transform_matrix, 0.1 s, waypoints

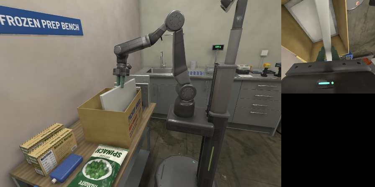R 487 136 366, 0 33 -94, -98 17 6, 21. Base. Camera 60 890 650, 32 -87 -38, -94 -33 -5
matrix: -0.180 -0.984 0.004 0.487 -0.927 0.171 0.335 0.136 -0.330 0.057 -0.942 0.366; gripper: 0.021
base: 0.000 0.000 0.000

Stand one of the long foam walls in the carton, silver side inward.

matrix: -0.099 -0.994 -0.036 0.464 -0.938 0.081 0.336 0.134 -0.331 0.067 -0.941 0.301; gripper: 0.019
